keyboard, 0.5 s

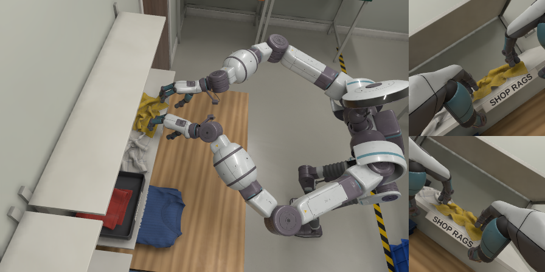R -88 1090 975, -58 82 -4, -82 -58 -5, 59, tips 21 18 153, 30 97 155, 6 98 155. L -117 1094 806, -56 82 15, 79 58 -21, 68, tips 21 -14 153, 29 -102 155, 6 -102 155. Base. Camera 2194, 5 81 58, 100 -7 0

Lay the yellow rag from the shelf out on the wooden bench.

R> a4 f2 w1 x1 L> a6 f3
